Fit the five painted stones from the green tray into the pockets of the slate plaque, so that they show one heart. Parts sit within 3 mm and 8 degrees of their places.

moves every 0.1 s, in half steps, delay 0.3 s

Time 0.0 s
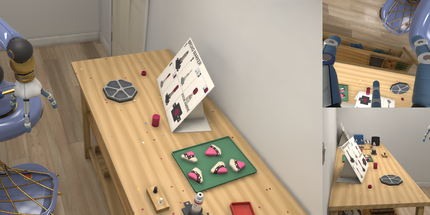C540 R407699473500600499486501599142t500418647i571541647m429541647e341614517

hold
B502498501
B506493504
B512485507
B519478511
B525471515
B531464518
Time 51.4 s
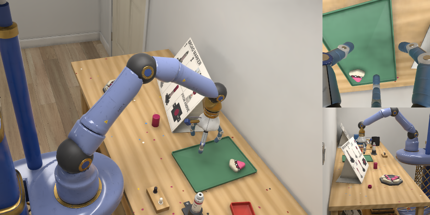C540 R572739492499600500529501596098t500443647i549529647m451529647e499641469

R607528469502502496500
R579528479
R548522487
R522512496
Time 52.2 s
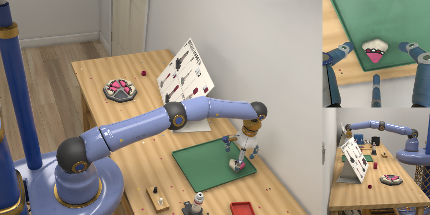C540 R607748482499600501531499595098t500443647i549529647m451529647e529678459

R499512497t500504500i497498500m503498500
R498522495497498501500m503498500
R500532496t500503500i496498500m503498500
R499534497500498500500t500502500i496498500m504498500
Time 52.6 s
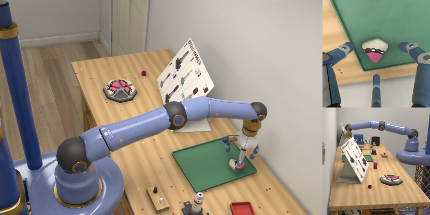C540 R607749482500600501531499595097t500444647i549528647m451529647e529678459

R499528497t500502500i496498500m504498500
R500518500t500503500
Rt500500499i499499500m500499500
Rt500504499i495497499m505496499
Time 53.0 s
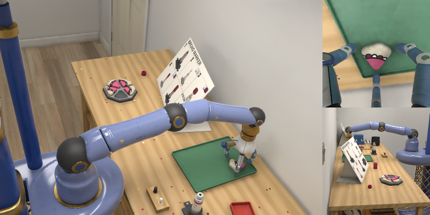C540 R607755481499600500530500595088t500447647i545526647m455526647e529680459

Rt500502500i500499500m500499500
hold
Ri502501500
hold
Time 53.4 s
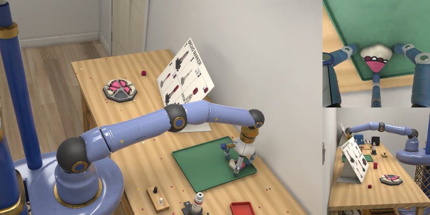C540 R607757481499600501530500595080t500450646i541524647m459523646e529681460

R498500499
hold
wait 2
R500502500t500505500i496498500m504498500
R500504500
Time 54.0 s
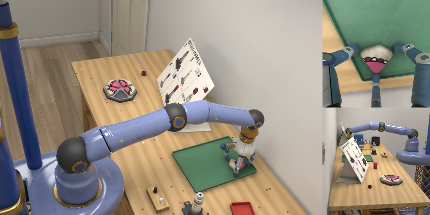C540 R607757481499600501530500595082t500451647i543524647m457524647e529681460

Rt500505500i496498500m504498500
Rt500505500i496498500m501500500
Rt500505500i496498500
Rt500505500i496498500
Rt500500499i496497500
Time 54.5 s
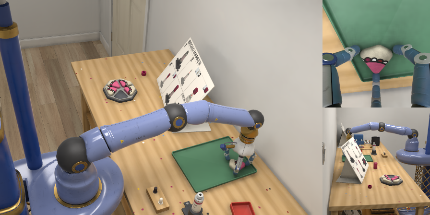C540 R607757481499600501530500595075t500456647i540523647m460523647e529681460

Rt500504499i495497499m506497499
Rt500508498i490494498m512493498
Rt500513497i486492496m516491496
Rm515491497
hold
R500496500t500511498
R500484500
R497468501
R490448501500498500500
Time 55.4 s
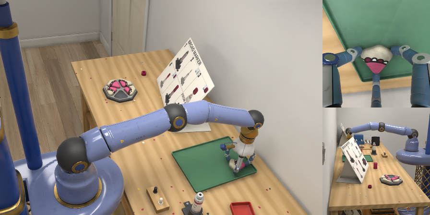C540 R607758481499600501530500595068t500460646i536521646m461522646e529681460

R478434504500496500500e474438515
R442440510500488500500
R405454519500480500500
R380470524499474502500
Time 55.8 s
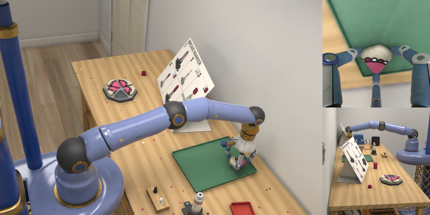C540 R606752481500600501529500596068t500460646i536521646m461522646e528677460

R372478526499472502500
R369484527499470502500
R371488528499468502500
R367490531499468502500
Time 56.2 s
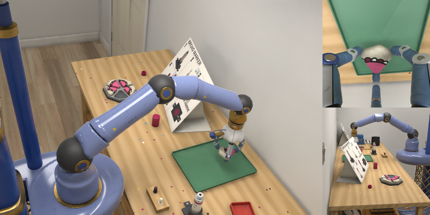C540 R589742485500600501517499598068t500460646i536521646m461522646e514654466

R371492533499468502500
R372494540498468504500
R375494546498468504500e430466499
R379496555499468502500
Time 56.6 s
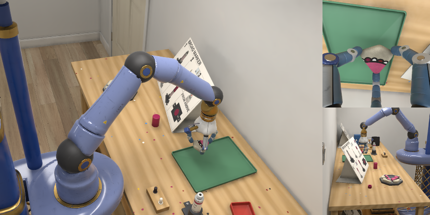C540 R563740491501600501495499600068t500460646i536521646m461522646e496636465

R383496564499468502500
R391498571499470502500
R397498581499470502500
R405500587499470502500
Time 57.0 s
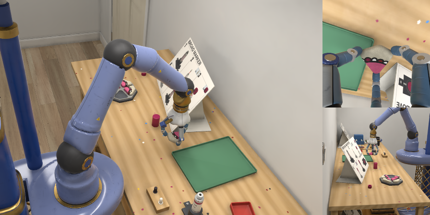C540 R537739500501600501472500596068t500460646i536521646m461522646e481627464

R412502596501470503500
R422502603502468501500
R429504610500468500500e478530554
R436504613500468500500e480540562
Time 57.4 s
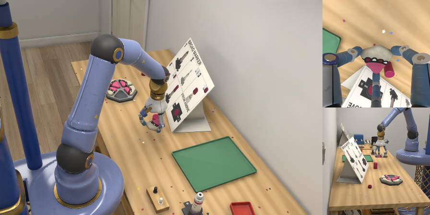C540 R515738516500600500452500588068t500460646i536521646m461522646e472626467

R442506616502470501500e486546563
R444506620502470501500
R446508621502468501500
R444512620503468499500
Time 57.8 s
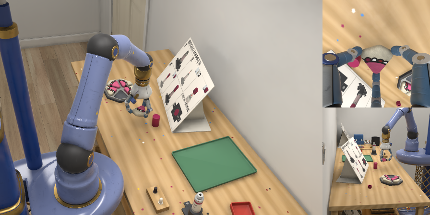C540 R499739538500600499433501575068t500460646i536521646m461522646e468632478

R442514619503468499500
R442516607503470499500
R448518592502474501500
R460518565502480501500
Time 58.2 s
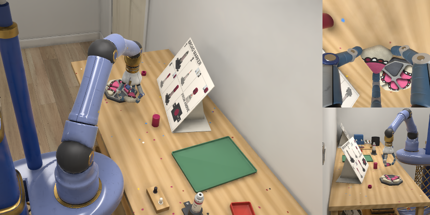C540 R488741563500600499419500558068t500460646i536521646m461522646e466646492

R475516539503486499500
R489508517
hold
R501498503502500501500
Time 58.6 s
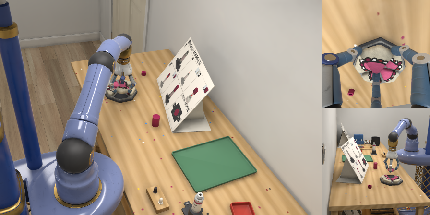C540 R477745582500600498409500542068t500460646i536521646m461522646e464665504

hold
hold
R503508499
R504518497
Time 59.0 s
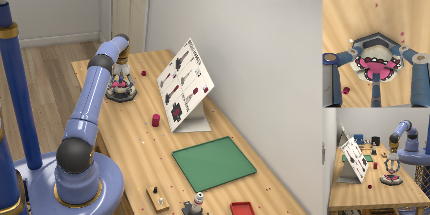C540 R475746584500600500408500540068t500460646i536521646m461522646e463668505

R504528497
R504530497500498500500
R503526499
R500520500
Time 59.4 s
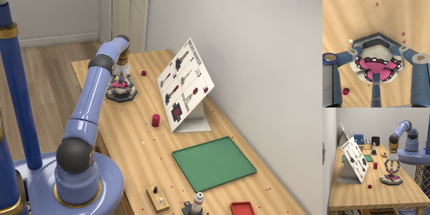C540 R476748584500600500408500540068t500460646i536521646m461522646e463668505

R500512500
R500506500
hold
hold
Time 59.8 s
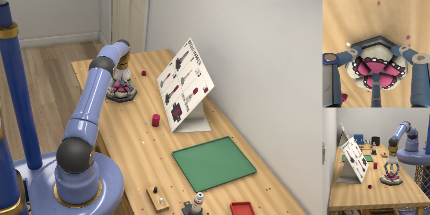C540 R476754584500600500408500539068t500460646i536521646m461522646e464670506

R500502500t500508498i489494497m511493498
Rt500503500i496498500m504498500
Rt500499500i501500500m499500500
R501498498t500499500i501501500m499501500
R501486498t500499500i502501500m498501500
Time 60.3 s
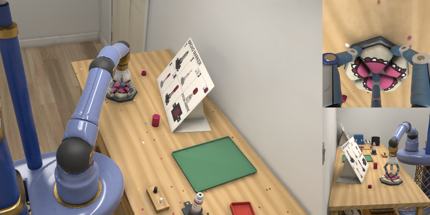C540 R476755584500600500408500539068t500460646i536521646m461522646e464671506

R500464500t500498500i502501500m498501500
R500430500t500493500i505503500m496503500
R498402499m497502500
R498380499m499501500
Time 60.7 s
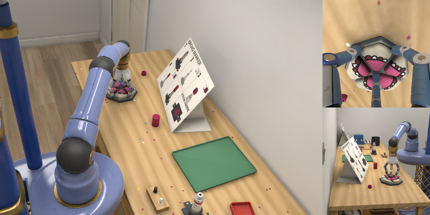C540 R476753584500600500408500539072t500458647i537521646m460523647e464670506

R499368497
R499366490
R496376478
R491410454499502502500e484422457
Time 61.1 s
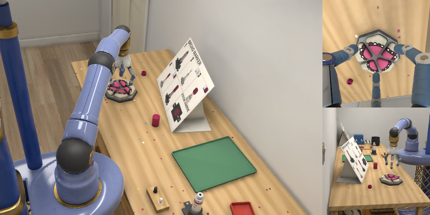C540 R476732584500600500408500539081t500452646i542524646m457525647e463664503

R486446429e478390431
R482478406
R481500401
R485512419
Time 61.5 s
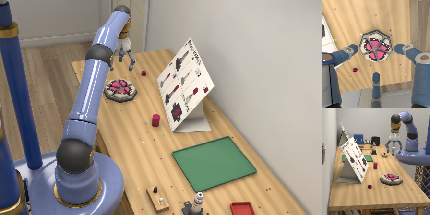C540 R475710577500600501408499539082t500452646i542524646m457525647e462654498

R488514450
R496512478
hold
hold
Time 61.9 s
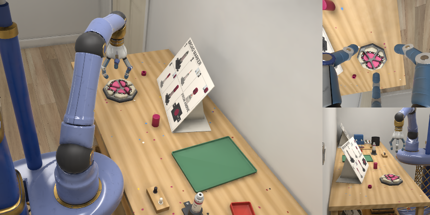C540 R471710560500600501408499539082t500452646i542524646m457525647e459633481

hold
hold
hold
hold
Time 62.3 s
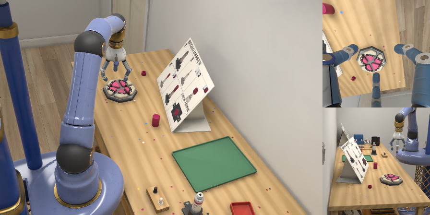C540 R471711558500600500408500539082t500452646i542524646m457525647e458632479

hold
hold
hold
R498500499
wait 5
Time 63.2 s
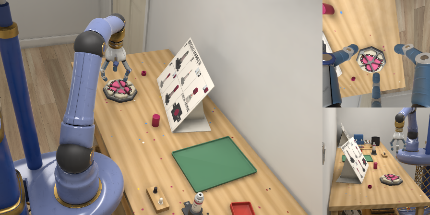C540 R471711558500600500408500539082t500452646i542524646m457525647e458632479

hold
hold
hold
hold
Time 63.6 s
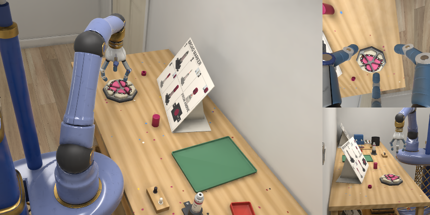C540 R471711558500600500408500539082t500452646i542524646m457525647e458632479

done
